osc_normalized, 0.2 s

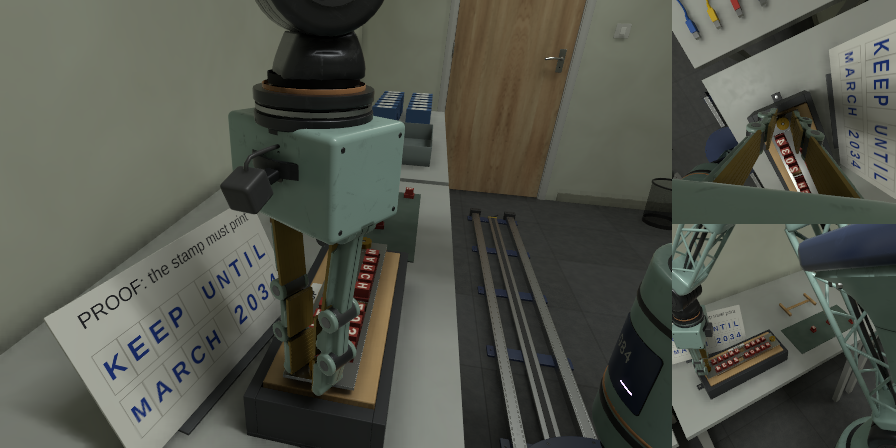R 596 311 107, 0 0 -100, 86 -51 0, 29. Base. Camera 512 624 413, 18 -88 -43, -98 -21 3

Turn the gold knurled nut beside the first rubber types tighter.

[-0.001, -0.014, 0.070, 0.001, 0.000, 0.013, 0.68, 0.000, 0.000, 0.000]
